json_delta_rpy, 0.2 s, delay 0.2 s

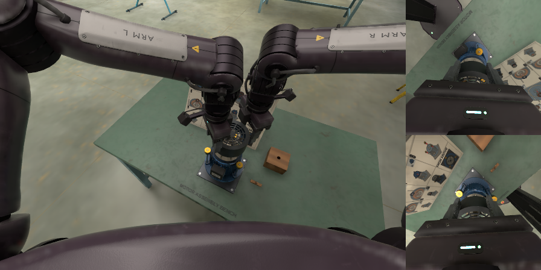R 442 -167 1043, 0 -1 -100, -97 -26 0, 61. L 410 -47 1043, -1 1 -100, 96 26 -1, 61. Base. Camera 128 -4 1484, 57 -2 -82, -3 -100 0

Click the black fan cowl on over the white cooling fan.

{"right": {"position": {"x": -0.4, "y": 0.4, "z": -6.7}}, "left": {"position": {"x": -0.4, "y": 0.4, "z": -6.2}}}
